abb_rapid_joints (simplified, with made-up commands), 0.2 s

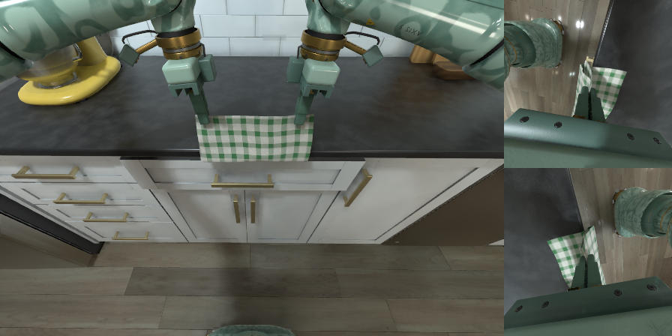R joints 114 26 -85 86 146 -121 13, 540 -102 260, -6 9 -99, -100 0 6, 2. L joints 116 27 -87 86 146 -118 11, 539 102 263, -6 -10 -99, 100 0 -6, 2. Torso joints 226. Base. Head 0 50. Camera 193 0 505, 64 0 -77, 0 -100 0
T_ROB_R: MoveAbsJ [113.9,26.1,-84.9,85.7,145.7,-120.8,13.2], v10, fine, tool0;
T_ROB_R: g_MoveTo 2.3;
T_ROB_L: MoveAbsJ [115.7,26.6,-87.2,85.8,146.5,-118.1,11.2], v10, fine, tool0;
T_ROB_L: g_MoveTo 2.5;
Set_torso [226.5];
Set_base [0.0,0.0,0.0];
Set_head [0.0,50.0];

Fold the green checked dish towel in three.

T_ROB_R: MoveAbsJ [113.2,24.3,-85.3,80.9,146.6,-122.1,11.1], v100, fine, tool0;
T_ROB_R: g_MoveTo 0.1;
T_ROB_L: MoveAbsJ [114.8,24.8,-87.6,81.1,147.4,-119.5,9.0], v100, fine, tool0;
T_ROB_L: g_MoveTo 0.0;
Set_base [0.1,0.0,0.0];
